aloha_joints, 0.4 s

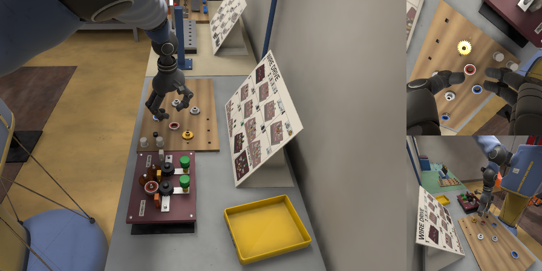R joints 119 15 -123 109 -58 19 -14, 701 19 99, 0 1 -100, -96 -27 -1, 36, tips 0 -30 158, 15 29 160, -15 29 159. Torso joints 609. Base. Camera 590 -725 730, 21 68 -71, 96 -29 1
[2.085, 0.255, -2.139, 1.897, -1.012, 0.331, -0.251, 0.24, 0.000, -0.030, 0.158, 0.015, 0.029, 0.160, -0.015, 0.029, 0.159, 0.609, 0.000, 0.000, 0.000]

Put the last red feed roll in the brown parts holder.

[2.213, 0.416, -2.191, 2.068, -1.011, 0.358, -0.584, 0.24, 0.000, -0.031, 0.158, 0.015, 0.029, 0.160, -0.015, 0.029, 0.160, 0.608, 0.000, 0.000, 0.000]
